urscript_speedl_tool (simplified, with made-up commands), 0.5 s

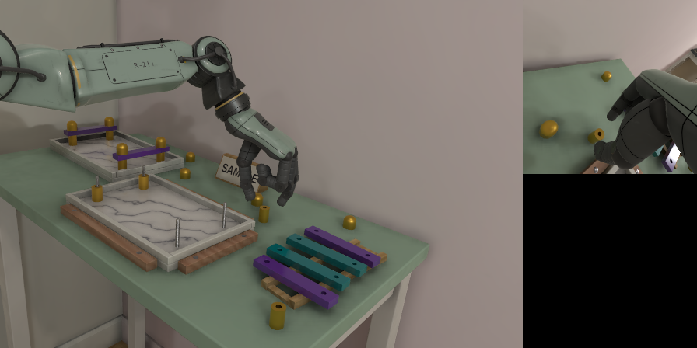R 37 310 759, 0 100 0, 98 0 -19, 24, tips 20 26 148, 19 86 150, 8 52 89, -14 49 80. Camera 1228, 3 33 94, 100 -9 0

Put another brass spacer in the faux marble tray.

speedl(in_tool([0.002, -0.001, 0.039, 0.00, 0.00, 0.00]), a=5)
rq_move(231)
set_thumb([-0.001, 0.018, 0.001])
set_index([0.002, -0.021, 0.001])
set_middle([0.000, 0.000, 0.000])
set_ring([0.000, 0.000, 0.000])
